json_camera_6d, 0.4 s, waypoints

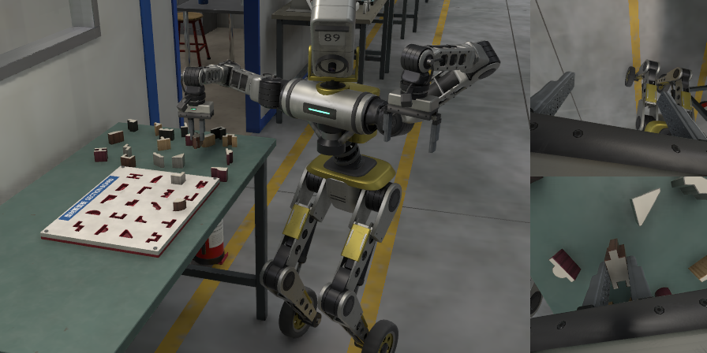R -228 -135 2211, 1 90 43, -98 -8 19, 23. L 356 -86 1620, 1 91 42, -80 -25 55, 110. Base. Camera 907, -1 -91 -42
{"right": {"position": [-0.228, -0.135, 2.211], "rotation": [-0.205, 0.419, -0.884, -0.979, -0.082, 0.188], "gripper": 0.023}, "left": {"position": [0.356, -0.086, 1.620], "rotation": [-0.603, 0.342, -0.721, -0.798, -0.251, 0.548], "gripper": 0.110}, "base": [0.000, 0.000, 0.000]}

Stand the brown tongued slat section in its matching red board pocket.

{"right": {"position": [-0.245, -0.100, 2.099], "rotation": [-0.251, 0.412, -0.876, -0.968, -0.098, 0.231], "gripper": 0.000}, "left": {"position": [0.356, -0.086, 1.620], "rotation": [-0.603, 0.342, -0.721, -0.798, -0.251, 0.548], "gripper": 0.110}, "base": [0.000, 0.000, 0.000]}
